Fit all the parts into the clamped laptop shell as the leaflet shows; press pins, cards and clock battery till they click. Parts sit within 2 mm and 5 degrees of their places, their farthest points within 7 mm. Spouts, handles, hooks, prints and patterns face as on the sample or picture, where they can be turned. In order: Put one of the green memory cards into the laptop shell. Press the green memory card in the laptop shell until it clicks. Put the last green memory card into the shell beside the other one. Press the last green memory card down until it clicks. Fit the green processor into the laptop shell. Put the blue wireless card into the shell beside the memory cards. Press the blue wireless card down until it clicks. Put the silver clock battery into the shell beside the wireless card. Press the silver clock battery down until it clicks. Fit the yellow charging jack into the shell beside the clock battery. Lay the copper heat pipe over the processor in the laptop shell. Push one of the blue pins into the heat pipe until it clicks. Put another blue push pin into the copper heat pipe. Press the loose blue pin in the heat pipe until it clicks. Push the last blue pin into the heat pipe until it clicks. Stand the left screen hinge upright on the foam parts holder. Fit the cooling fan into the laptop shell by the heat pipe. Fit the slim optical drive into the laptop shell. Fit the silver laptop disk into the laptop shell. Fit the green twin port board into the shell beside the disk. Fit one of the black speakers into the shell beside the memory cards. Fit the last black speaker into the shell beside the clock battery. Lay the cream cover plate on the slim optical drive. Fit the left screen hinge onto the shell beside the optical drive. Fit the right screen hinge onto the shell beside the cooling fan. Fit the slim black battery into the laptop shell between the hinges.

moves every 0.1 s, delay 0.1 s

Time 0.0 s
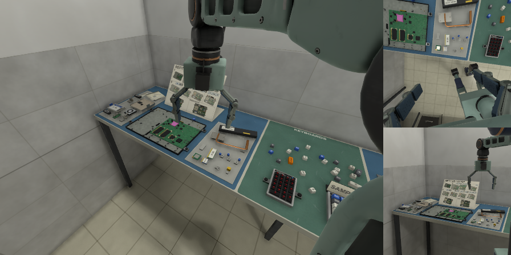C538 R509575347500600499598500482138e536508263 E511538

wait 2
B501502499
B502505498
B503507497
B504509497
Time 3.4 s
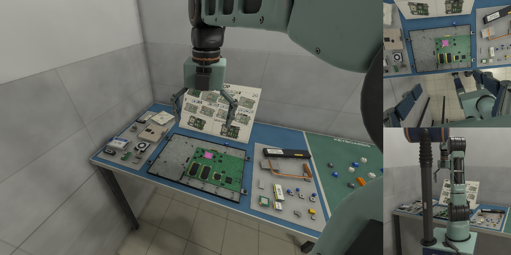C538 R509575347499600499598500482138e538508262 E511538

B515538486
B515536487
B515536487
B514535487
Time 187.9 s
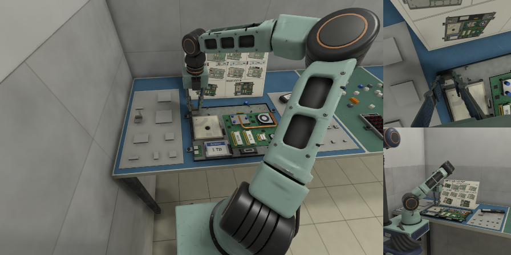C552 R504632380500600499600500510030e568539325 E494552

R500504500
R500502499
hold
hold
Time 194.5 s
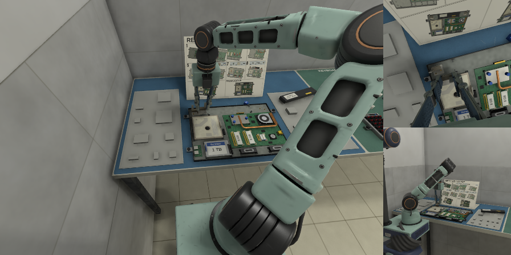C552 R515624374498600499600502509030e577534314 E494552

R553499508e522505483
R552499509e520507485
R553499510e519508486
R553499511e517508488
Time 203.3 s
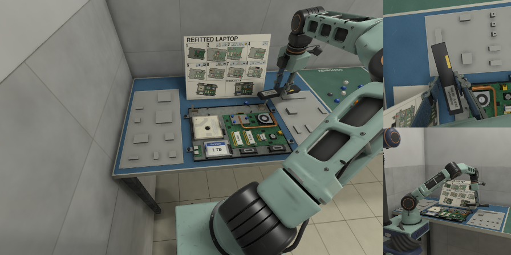C552 R600620396515599504526500404040e591540307 E494552

R446498486499505501500e485481495
R447498486499504501500e484482496
R448497486500504500500e483484498
R448497486500505501500e483485499
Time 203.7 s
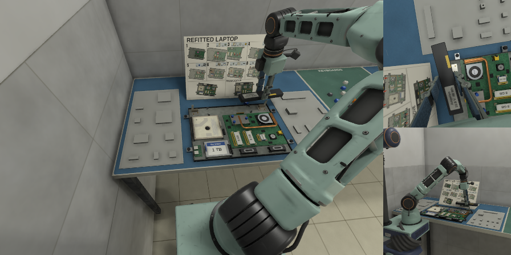C552 R574619389515599502518500402040e582530303 E494552

R448498487500505501500e482487501
R449502487500504501500e482489503
R452508487500504500500e483493505
R461514489e488497508
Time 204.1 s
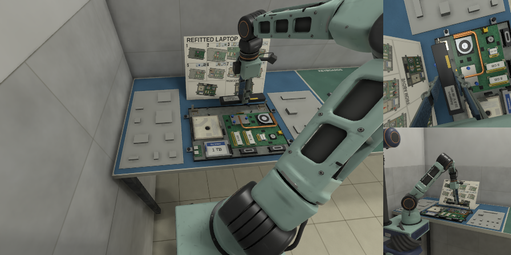C552 R555620384515599502512500401040e576526304 E494552

R476520493499502501500e494502510
R488520497e499505509
R496515499e501505506
R499508499e502503502
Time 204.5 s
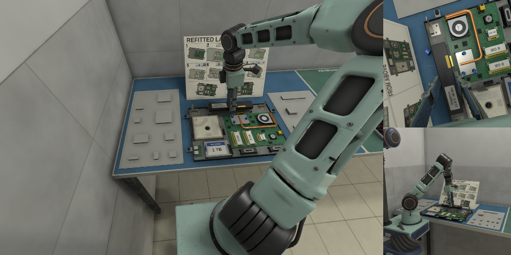C552 R545629381514599500509499400040e573527308 E494552

hold
hold
hold
hold
R501501501501500499500
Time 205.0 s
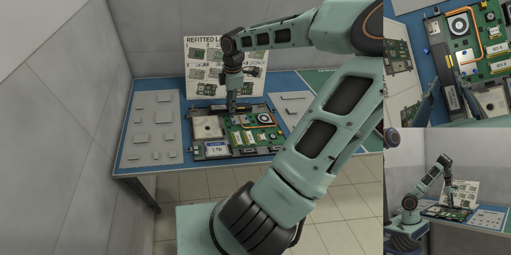C552 R545630381514599500509499400040e573527309 E494552

R501504502
R500505501501500499500
R499504500
R500503500
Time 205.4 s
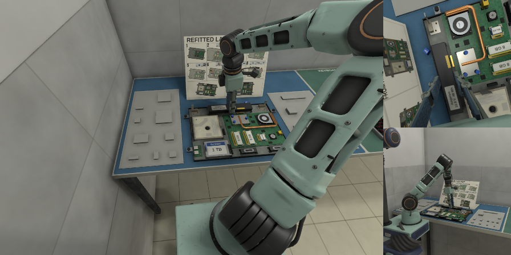C552 R545631381515599501509500400040e573527309 E494552

R501504500
hold
hold
hold
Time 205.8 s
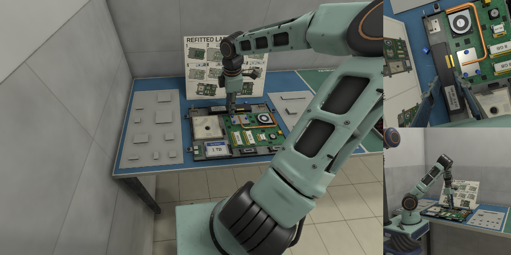C552 R545633381514599501509500400040e573528310 E494552

R500499500
R501499500500500499510
R501498500500500500504
hold
hold
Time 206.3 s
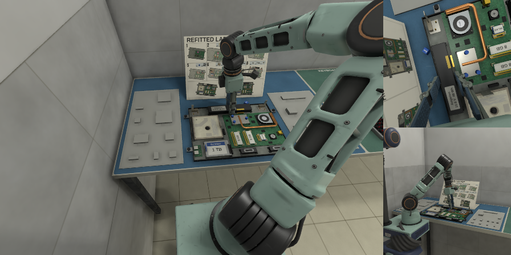C552 R545632381514599501509500400047e573527309 E494552

R499499500
R500492500
R500483499500500500505
R500469497e498490486
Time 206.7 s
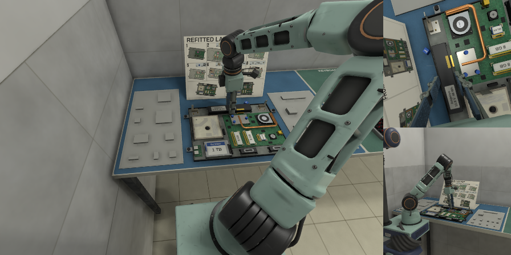C552 R545630381515599501509500400044e572526308 E494552

R500458494500500501523e498486480
R501455486500500503500e499483472
R502459478499500505532e500483466
R503466473498500506500e501485465
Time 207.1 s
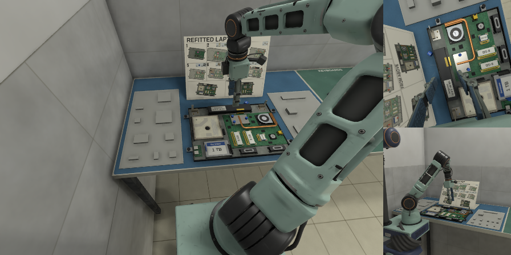C552 R545614378512599502510501400067e572521300 E494552

R502471472498500506526e502487466
R502475473498500506500
R502479476499500506517
R502485483499500505500
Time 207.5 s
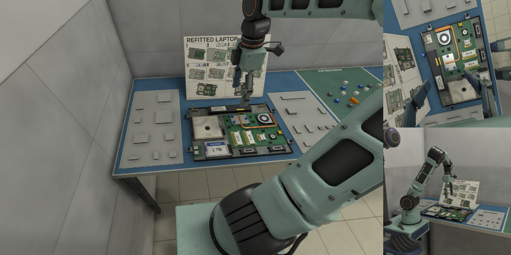C552 R547601367503600501510501400103e572515285 E494552

R501490489
R500496495
hold
R500500500
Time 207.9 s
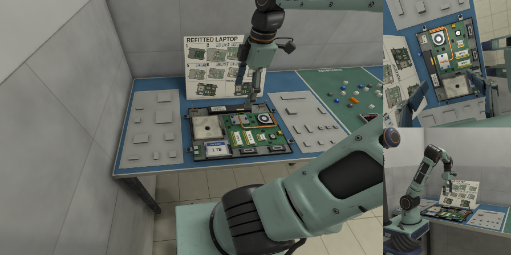C552 R547596362499600501510501400110e572513278 E494552

hold
hold
hold
hold
